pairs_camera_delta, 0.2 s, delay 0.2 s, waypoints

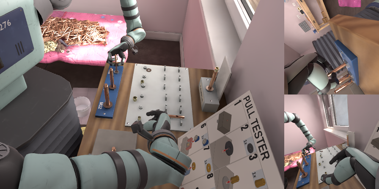R 5 67 617, -61 -4 79, 70 -49 52, 21, tips 13 16 104, 13 62 106, 5 37 62. L -113 -123 966, 8 89 -45, 99 -2 13, 0, tips 16 -30 90, 16 -45 92, 5 -38 52. Base. Camera 668, 4 -69 -72

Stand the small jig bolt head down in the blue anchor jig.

R: position x=+0 y=+0 z=-1 rotation rx=+0.5 ry=+0.5 rz=+0.0 grip=-1 thumb thumb_x=+0 thumb_y=+1 thumb_z=+0 index index_x=+0 index_y=+0 index_z=+0 middle middle_x=+0 middle_y=+0 middle_z=+0 | L: position x=-1 y=+2 z=+1 grip=+1 thumb thumb_x=+1 thumb_y=-6 thumb_z=-2 index index_x=+1 index_y=+6 index_z=-3 middle middle_x=+0 middle_y=+0 middle_z=+0 | base forward=+0 left=+0 turn_left=+0.0
